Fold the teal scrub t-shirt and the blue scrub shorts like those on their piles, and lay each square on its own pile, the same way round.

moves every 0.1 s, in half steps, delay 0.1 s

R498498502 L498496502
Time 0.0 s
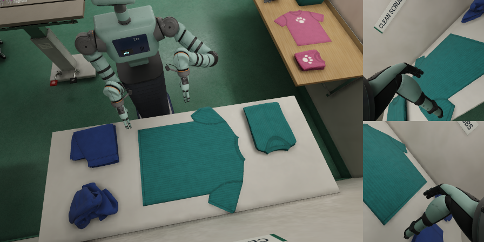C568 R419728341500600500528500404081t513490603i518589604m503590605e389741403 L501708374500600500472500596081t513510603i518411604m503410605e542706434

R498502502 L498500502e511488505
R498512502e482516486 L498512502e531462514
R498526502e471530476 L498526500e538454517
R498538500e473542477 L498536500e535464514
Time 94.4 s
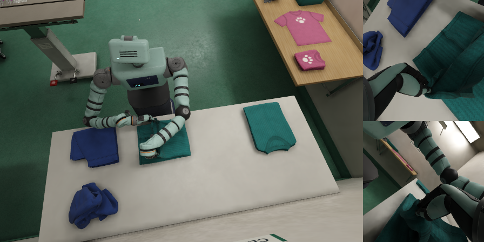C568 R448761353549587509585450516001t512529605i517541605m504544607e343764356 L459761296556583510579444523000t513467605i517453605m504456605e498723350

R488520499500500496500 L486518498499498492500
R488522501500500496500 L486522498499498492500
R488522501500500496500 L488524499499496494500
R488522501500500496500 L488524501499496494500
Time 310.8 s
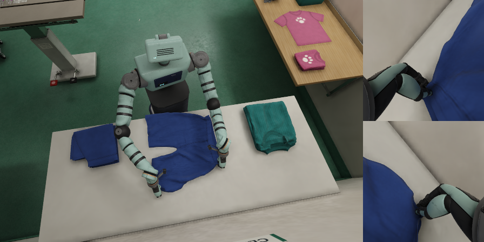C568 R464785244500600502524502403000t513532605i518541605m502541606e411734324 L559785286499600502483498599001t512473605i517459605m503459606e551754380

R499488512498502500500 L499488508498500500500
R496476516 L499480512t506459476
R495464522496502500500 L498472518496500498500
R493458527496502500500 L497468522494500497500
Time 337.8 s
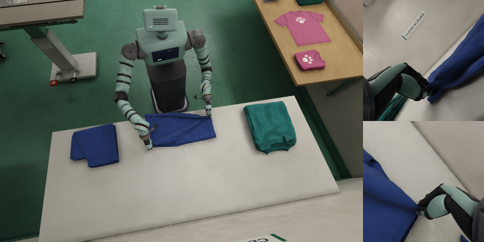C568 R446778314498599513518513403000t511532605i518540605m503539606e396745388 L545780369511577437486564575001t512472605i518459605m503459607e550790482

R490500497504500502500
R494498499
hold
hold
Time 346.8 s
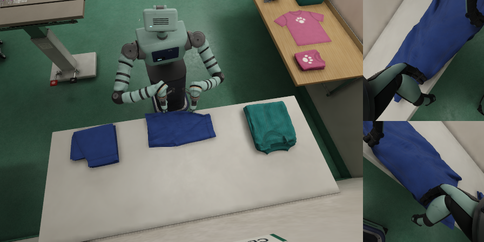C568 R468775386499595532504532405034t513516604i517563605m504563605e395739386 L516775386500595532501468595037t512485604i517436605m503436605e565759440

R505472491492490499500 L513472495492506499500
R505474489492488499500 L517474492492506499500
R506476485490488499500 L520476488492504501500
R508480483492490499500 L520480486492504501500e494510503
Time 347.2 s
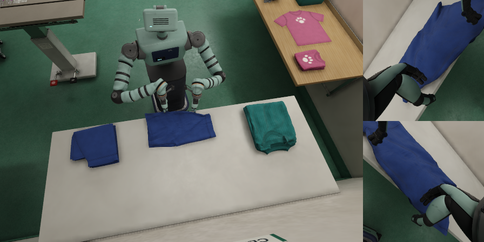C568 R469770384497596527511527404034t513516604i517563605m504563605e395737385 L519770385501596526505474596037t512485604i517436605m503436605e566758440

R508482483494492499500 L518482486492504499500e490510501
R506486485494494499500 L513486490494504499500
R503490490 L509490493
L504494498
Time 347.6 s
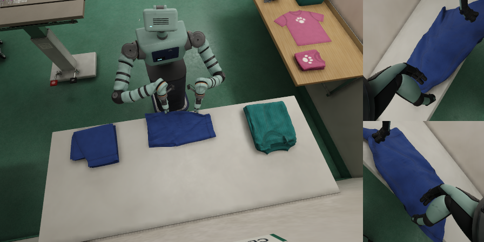C568 R471767379496598521517522404034t513516604i517563605m504563605e396738385 L523767381502598521508479597037t512485604i517436605m503436605e566759441

hold
Re504512502
hold
hold
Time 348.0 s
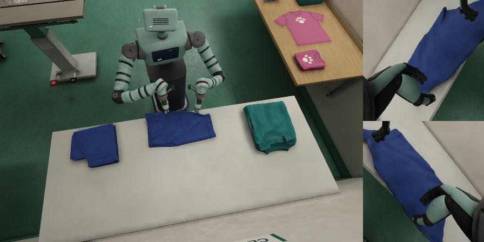C568 R471766379496598521517521404034t513516604i517563605m504563605e397739385 L524766381502598521508479597037t512485604i517436605m503436605e566759440

hold
R501496506498494500500t500494500i500506500m500506500 L500496502498504502500t500505500i500495500m500495500
R505496511498486498500t500492500i500508500m500508500 L500496500498510502500t500507500i500493500m500493500
R508496515498482496500 L498498498498516502500t500506500
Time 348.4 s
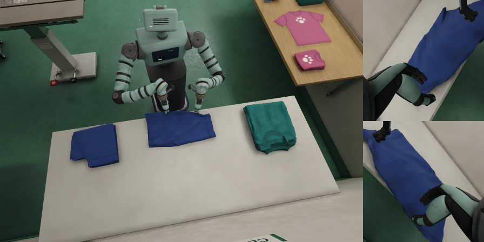C568 R471766379496598520519521404036t513515604i517564605m504564605e397739385 L524766381501598520509480597038t512486604i517435605m503435605e566760441

R510498517497478496500 L498498498496520503500
R514498520497474496500 L500496498495522505500
R517498522498470496500e510540515 L500496500496524503500e483518504
R519496522497470496500e514542516 L500498500496524503500
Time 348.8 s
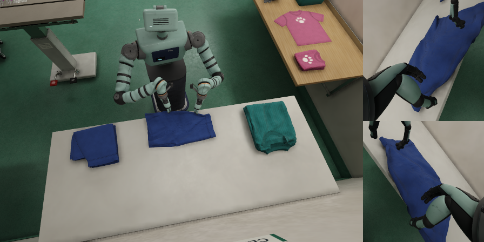C568 R474766382496598518536518408050t513508604i517571605m504571605e397744387 L524766380501598518524483596050t512492604i517430605m503430605e564762442

R519496522497470494500 L500496498495524505500
R521498523497470494500 L500496500495526505500
R521498523497470496500 L500498500496526503500
R523496523498470496500 L500496500495524505500
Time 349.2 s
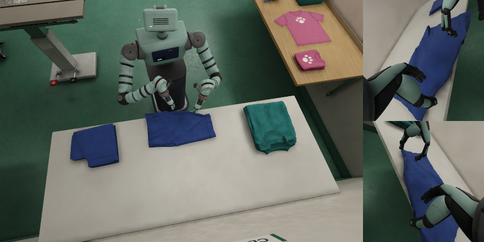C568 R479766387496599514559514421050t513508604i517571605m504571605e401753391 L524766379501599513545488588050t512492604i517429605m503429605e561766443

R525496523499470494500e520534517 L500496500495524505500e486510498
R525498523497470494500 L500498500496526503500
R525498523497470494500 L500496502496526503500
R527498523497470496500 L500496502496524503500
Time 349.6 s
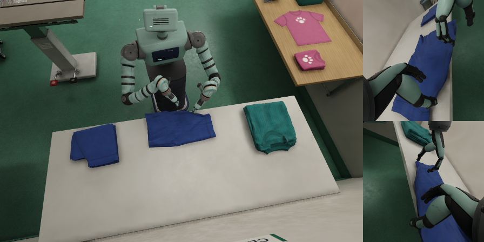C568 R484766391497599512575510434050t513508604i517571605m504571605e404758393 L524767378500599510560492580050t512492604i517429605m503429605e560767443

R529496524497470496500 L500498502496522503500
R531498524498468498500e531518512 L500498502496522503500
R531498524498470500500e533516512 L502498504496520503500
R533498524496470500500 L502498504496520502500
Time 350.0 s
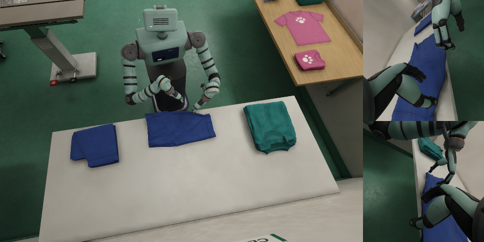C568 R491766396497600509589507454050t513508604i517571605m504571605e410762396 L524767378498600507574496568050t512492604i517429605m503429605e559768443

R535500524496470500500 L502498504496520502500e491502495
R537500525498470498500 L502500504496518502500
R539500525498470498500 L502500504496518502500
R541500527496470500500 L503500504496520502500
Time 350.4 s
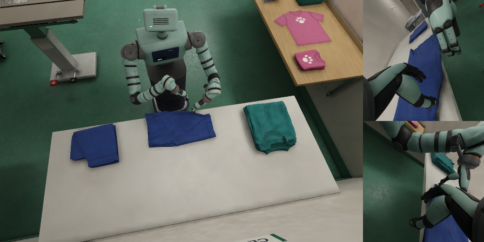C568 R499767401496600506597506476050t513508604i517571605m504571605e418763397 L525767379498600504583500556050t512492604i517429605m503429605e558768443

R541500527496468500500 L505500505496520502500
R543500527496468500500 L505502507496518502500
R543502525496470500500e535482496 L503502506496518502500
R542502523498474498500e526474489 L503500506496518502500
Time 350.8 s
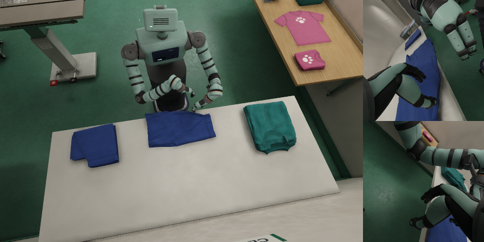C568 R509768407494600502600506500050t513508604i517571605m504571605e427762399 L526768379497600501590503543050t512492604i517429605m503429605e559768443

R538500521498476498500e523474491 L501500506496516502500
R530500518498480500500e521478492 L501500506498512502500
R520500515498486500500e517484496 L500500504498510502500
R509498507500492498500e508494499 L500498502
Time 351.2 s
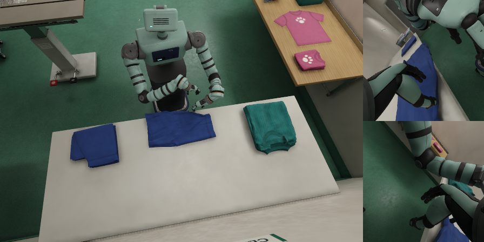C568 R517769411494600499598506519050t513508604i517571605m504571605e433756396 L527769380495600499595505531050t512492604i517429605m503429605e559768444

hold
R498496502
hold
hold
R498498502
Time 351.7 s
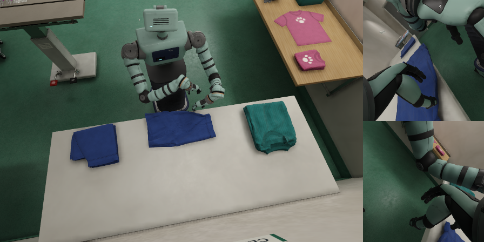C568 R519769412495600499597505522050t513508604i517571605m504571605e434755396 L527769380495600498595506529050t512492604i517429605m503429605e559768444

R496498500
R496500500
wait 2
R498496502
hold
B503502499
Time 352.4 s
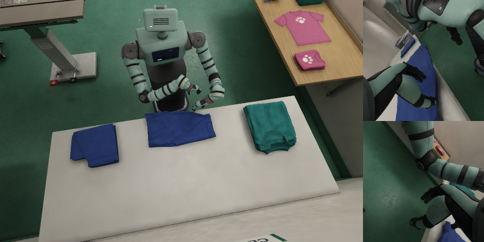C568 R519769412495600499597505522050t513508604i517571605m504571605e434756396 L527769380495600498595506529050t512492604i517429605m503429605e559768444

B511507497
B523514495
B534520492
L507504495 B542525489
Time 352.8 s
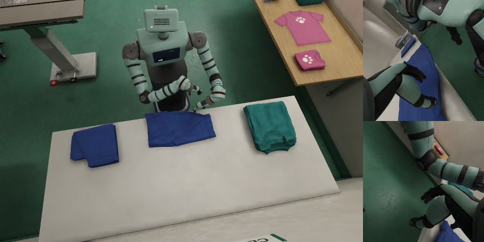C568 R521768408496600498598505522050t513508604i517571605m504571605e437756392 L529768377495600498596505528050t512492604i517429605m503429605e563768438

B548529488
B550530488
B549529488
R495494505498500500500 B545527489
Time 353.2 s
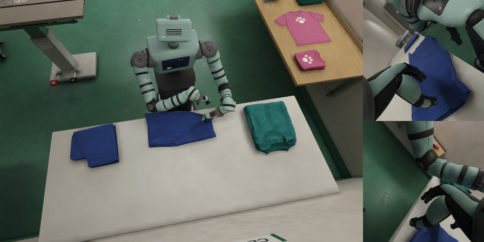C568 R536769388495600499598505518050t513508604i517571605m504571605e451756376 L543769356494600499597506525050t512492604i517429605m503429605e578768418

B537522491
B527516494
R493494507 B516510496
hold
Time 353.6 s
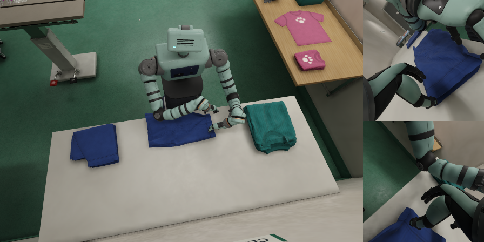C568 R548769372495600499599506515050t513508604i517571605m504571605e461755363 L554769340494600499597506522050t512492604i517429605m503429605e590768402

hold
hold
hold
hold
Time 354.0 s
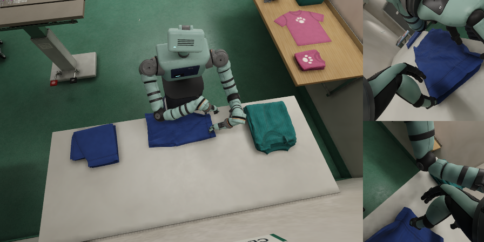C568 R547769372495600498599505515050t513508604i517571605m504571605e462755362 L553768340495600498597506522050t512492604i517429605m503429605e591768400

hold
hold
hold
hold
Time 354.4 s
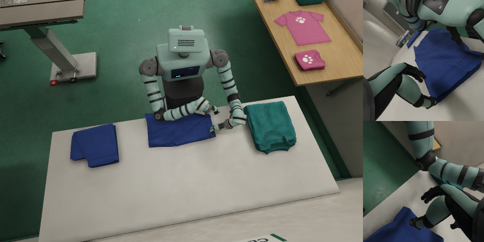C568 R548769371495600499599505515050t513508604i517571605m504571605e462756362 L554769339494600499597506522050t512492604i517429605m503429605e591768400

hold
R498502500 L498502502
R496508500e493496495 L496508502
R496514500500500502500e489492493 L494514501
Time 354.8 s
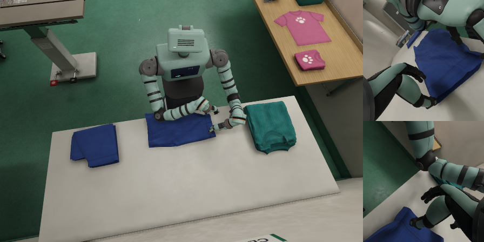C568 R548770371495600499599505515050t513508604i517571605m504571605e462755362 L554770339494600499597506522050t512492604i517429605m503429605e590769400

R494516497e491496495 L492516501500500500500
R495518495 L492518501500500502500
R496518498 L492518501
R496514500500500502500 L494514501
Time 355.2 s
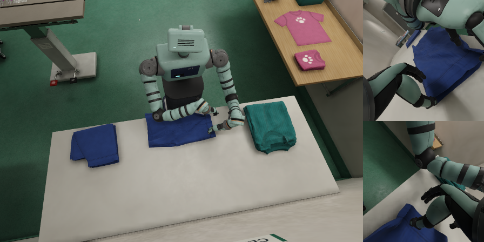C568 R547774370494600499599506515050t513508604i517571605m504571605e460755361 L553774339493600499597507522050t512492604i517429605m503429605e588771401

R496510500 L496510502
hold
L498498502
hold
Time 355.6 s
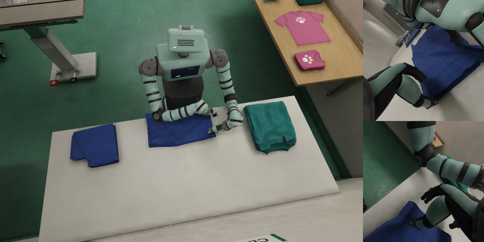C568 R547777370493600499599507515050t513508604i517571605m504571605e459757362 L552777339493600499597507522050t512492604i517429605m503429605e586773402

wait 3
R498500502 L498500502
R498504502 L498504502
R498508502 L498508502
R498510502 L498510502
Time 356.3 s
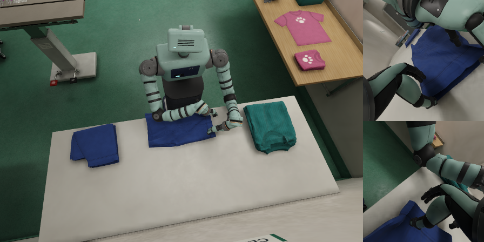C568 R547778370493600498599507515050t513508604i517571605m504571605e459757362 L552778339493600499597507522050t512492604i517429605m503429605e586773403

R498512502 L498512502
R498514502 L498512502
R500514502 L500514502e484508502
R500514502 L500514502
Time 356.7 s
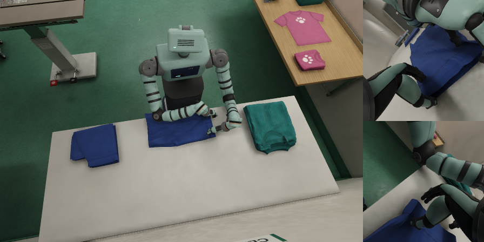C568 R547781369493600499599507515050t513508604i517571605m504571605e459759363 L552781339493600499597507522050t512492604i517429605m503429605e585775404

R498514502 L498512502
R498512502 L498510502
R498508502 L498508502
R498504502 L498506502
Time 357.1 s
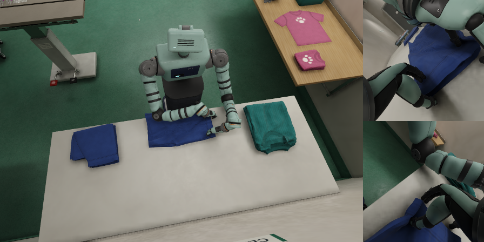C568 R547785370493600499599507515050t513508604i517571605m504571605e458761365 L552785339493600499597507522050t512492604i517430605m503430605e582777405

hold
R498502500
Ri501500500 Li501500500
hold
Rt500504500i501497500m500498500 Lt500496500i501502500m500502500
Rt500506500i500495500m500495500 Lt500494500i500505500m500505500
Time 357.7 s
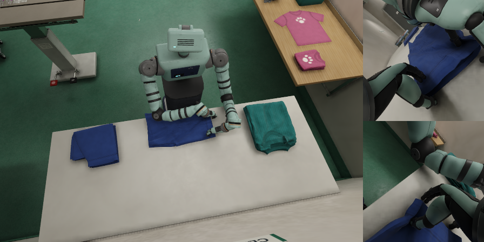C568 R547785370493600499599507515050t513508604i518571605m504571605e458761365 L552785339493600499597507522050t512492604i518430605m503430605e582777405

R496502502500500500500 L498502502
R494502501t500505500i500495500m500495500 L496502502t500495500i500505500
Rt500504500i500495500m500496500 Lt500496500i500505500m500505500
R496502500t501504500i500495500m500496500 L498502500t500496500i500505500
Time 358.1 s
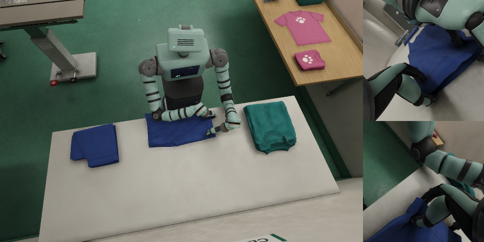C568 R546785370494600499599507515041t512512604i518567605m504565605e457762365 L551785339493600499597507522040t512486604i518434605m503434605e581777405

R496502500t501504500i500495500m500496500 L498502500t500496500i500505500m500504501
R496502500t501504500i500495500m500496500 Lt500496500i500505500m500504501
R496502500t500504500i500495500m500496500 L498502500t500496500i500505500m500504500
R496502502500500498500t500504500i500495500m500496500 L498502500500500496500t500496500i500506500m500505500
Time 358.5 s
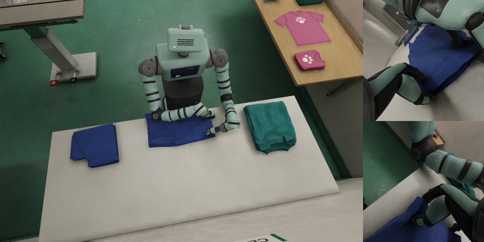C568 R546785369493600499599507515034t513514604i518562605m504561605e457762365 L550785339493600498597508522033t513482604i518437606m503437605e581777405

R496502502t500504500i500495500m500496500 L498502502t500496500i500506500m500505500
R496502500t501505500i500495500m500495500 Lt500496500i500506500m500505500
R496502500i500495500m500495500 L500504500t500496500i500507500m500505500
R496502500t501505500i500495500m500495500 L498504500t500495500i500507499m500505500
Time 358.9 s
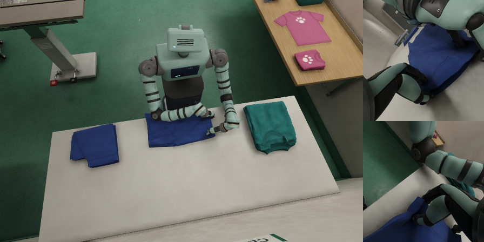C568 R545785369494600499599506515026t512517604i518555605m504556605e456762365 L550784339494600498597507522024t513478605i518442606m503442605e581777405

R496502500t500505500i500495500m500495500 Lt500495500i500508499m500505500
Rt500505500i500494500m500495500 L500504502t500495500i500508499m500505500
R496502500t500506500i500494500m500495500 L500504502t500495500i500503500m500505500
R496502500500500498500t500506500i500494500m500494500 L500504500t499495499i500501499m500505500
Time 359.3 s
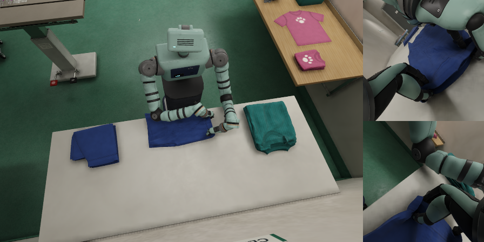C568 R544785369494600499599506515017t512520605i518549606m504550606e455762365 L549784339494600498597506522014t513474605i518447606m503447605e581777405

Rt500506500i500493500m500494500 L500504500t499495499m500505500
R498502502t500502499i500493499m500494499 L498504500t499495500m500505500
Ri500492498m500494499 L498504500502500498500m500499500
R498504500m500494499 Lt500494500i500499501m500499500
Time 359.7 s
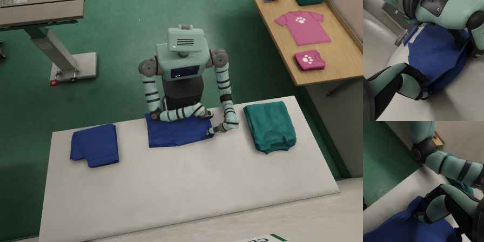C568 R544785369495600499599506515009t512521604i518542605m504544605e455762365 L548784339494600499597506522010t513471605i518448605m503449605e580777404

Rt501502500m500495500 L502504502500500498500t500492499
Ri500498500 Lt500492499i500499500
Rt502518496i498491496m500495497 Lt501490497i500505499m500502499
Rt504533487i497481489m500490493 Lt503476489i499515495m500508497
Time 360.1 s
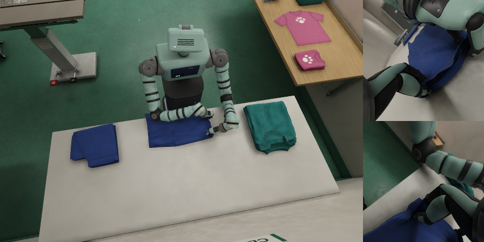C568 R544785369495600499599506515006t512522605i517540605m504541606e455762365 L549784339494600499597506522008t513468606i518446605m503447605e581776404

Rt506542478i497475484m501486491 Lt505464478i499524489m501513494
Lt506463475i499525488m501514494
Li499524488
Rt506539479i496474483
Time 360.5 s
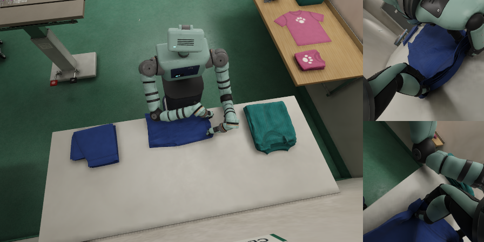C568 R544785369495600499599506515002t512525604i518540605m504541605e455762365 L549784339494600499597506522000t513463604i517450605m504450604e580777404

R496496500500500498500m501485491 L498498500500500498500
R494488499500500496500t506540478i495473482 L494490499500500496500t505465476
R492482501500500496500m502484490 L492482501503500494500
R488474501501500494500 L490476501501500494500e500488484
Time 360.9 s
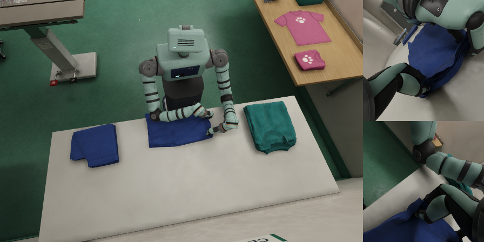C568 R543783369496600499599504515002t512526604i518540605m504541606e454762364 L548783338496600499598504522000t514462604i518450605m505451604e581776404

R486470500501500494500t506540478m502483490 L486470500500500496500e496486481
R484470500500500496500 L484468500500500496500
R480470498502500496500 L482468498500500496500
R478470497502500496500 L480472498500500496500
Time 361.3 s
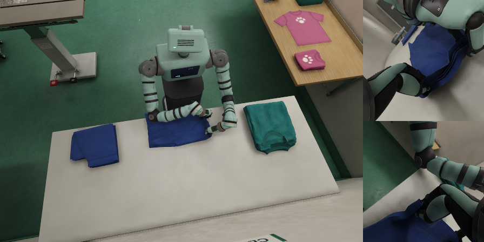C568 R540777368500600500599500515002t512526604i518540605m503540606e450760362 L545777338500600500598500522000t514462604i518451605m505452604e582772399

R478472497500500496500t506541477e482498498 L476472495500500496500
R476474495500500496500 L474472495500500496500
R474476497500500496500 L476476497500500496500
R476480497500500496500 L476480497
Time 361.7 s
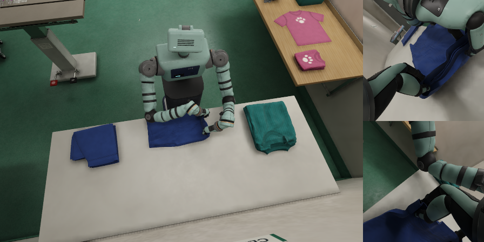C568 R536772367503600500599497515002t512526604i518540605m503540606e447759362 L541772336503600500598497522000t514462604i518451605m505452604e582768395

R480484498 L480482498500500498500
R484488498500500498500 L484486498
R492492499 L492492499
L498496502500500500500
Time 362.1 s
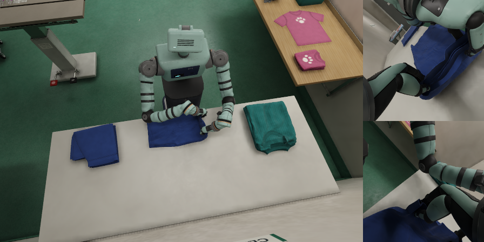C568 R532769366505600501599495515001t512526604i518540605m503541606e442758361 L537769336505600501597495522000t514462604i518451605m505452604e581765392

hold
L500496502
hold
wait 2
R492490501 L492490501500500498500
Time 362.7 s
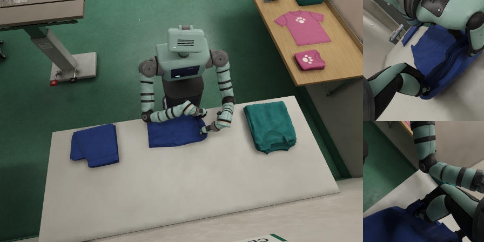C568 R532769366505600501599495515001t512526604i518540605m503541606e442758361 L537769335505600501597495522000t514462604i518451605m505452604e580765392

R484482500500500498500 L484482498e486490486
R476474497 L478476497500500498500
R470470494500500498500 L470470496500500496500
R466464494500500496500 L466466496500500496500
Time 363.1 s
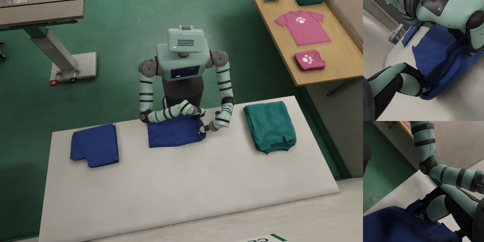C568 R527764365507600501599493515001t512526604i518540605m503541606e437756359 L532764334507600502597493522000t514462604i518451605m505452604e578761388

R463462493502500496500 L464462494500500496500
R463462493502500496500 L464460494
R463462493500500496500e470488498 L464462494500500496500
R463462493500500496500 L464462496
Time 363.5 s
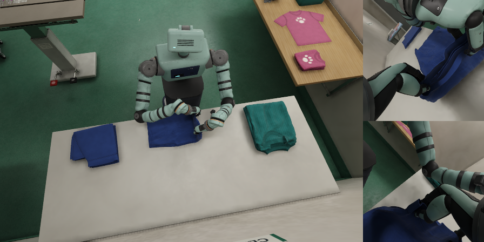C568 R519756363510599502598490515001t512526604i518540605m503541607e430752358 L524757332510599502597489522000t514462604i518451605m505452604e575754382

R463462493500500496500 L462462495500500498500e469468476
R463462491500500496500 L463460493498500496500e466466478
R463462493 L464462494498500496500e468464478
R463462493500500496500 L464462496500500496500
